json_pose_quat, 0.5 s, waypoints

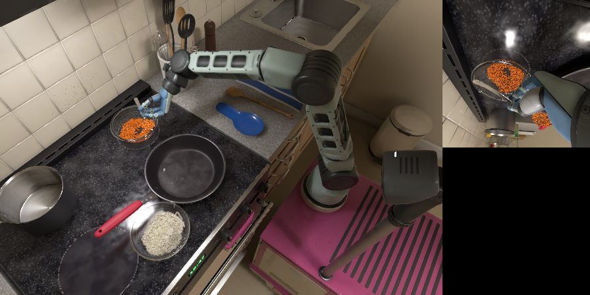R 885 281 115, 48 87 -9, -30 7 -95, 0, tips 13 32 104, 17 42 105, 4 44 104, -10 45 102, -23 41 92. Camera 256 647 857, 35 -45 -82, -79 -61 0
{"arm": {"position": [0.885, 0.281, 0.115], "rotation": [0.672, -0.679, 0.287, -0.070], "gripper": 0.000, "thumb": [0.013, 0.032, 0.104], "index": [0.017, 0.042, 0.105], "middle": [0.004, 0.044, 0.104], "ring": [-0.010, 0.045, 0.102], "little": [-0.023, 0.041, 0.092]}}

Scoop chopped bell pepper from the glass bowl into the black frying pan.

{"arm": {"position": [0.827, 0.295, 0.113], "rotation": [0.673, -0.719, 0.174, 0.026], "thumb": [0.015, 0.046, 0.099], "index": [0.017, 0.034, 0.102], "middle": [0.004, 0.042, 0.103], "ring": [-0.010, 0.042, 0.101]}}
